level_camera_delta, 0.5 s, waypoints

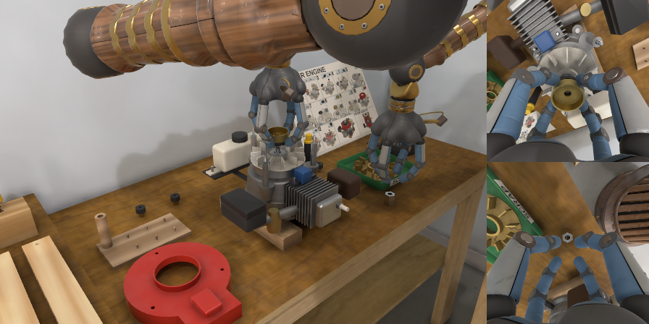R 378 534 965, 0 100 0, -68 0 -73, 40, tips 0 -30 179, 30 0 179, 0 30 179, -30 0 179. L 69 406 937, -1 100 0, -60 0 -80, 45, tips 0 32 177, 32 0 177, 0 -32 177, -32 1 177. Base. Camera 1373, -2 45 89, 100 4 0

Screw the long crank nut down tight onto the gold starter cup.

R500500500500501500499t500500500i500500501m500500500 L499501499500500500486t500475486i466500480m501533481r532502482 B500500500
